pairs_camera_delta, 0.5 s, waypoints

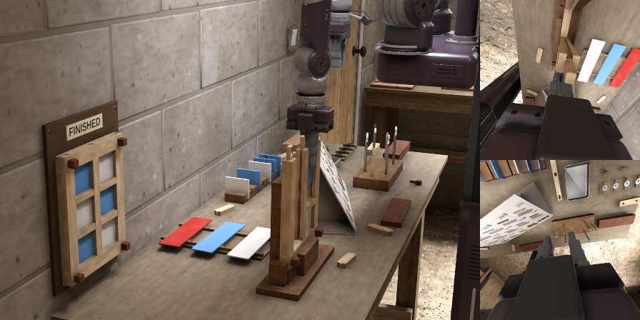R 298 -297 2290, -1 96 27, 36 -25 90, 34. L 154 1 1686, -1 96 27, -93 -11 36, 4. Base. Camera 710, 1 -96 -27

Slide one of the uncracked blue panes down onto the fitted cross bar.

R: position x=+0 y=+0 z=+0 | L: position x=+0 y=+24 z=+7 rotation rx=-0.2 ry=-0.1 rz=+0.1 grip=-4 | base forward=+0 left=+0 turn_left=+0.0
